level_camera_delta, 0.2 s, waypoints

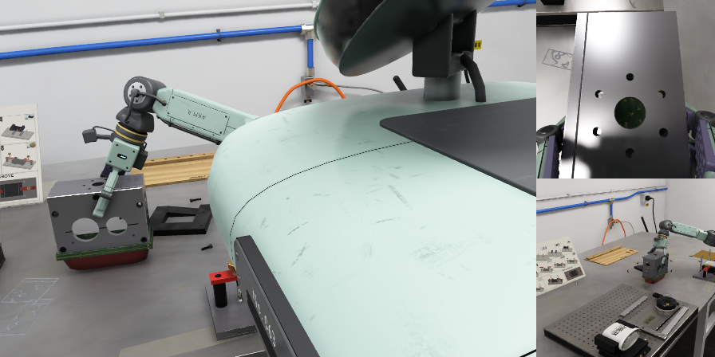R -371 377 929, -48 87 -13, -22 3 98, 89. Base. Camera 516, -2 35 94, 100 6 0

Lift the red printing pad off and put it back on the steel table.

R503499499500500500486 B500500500
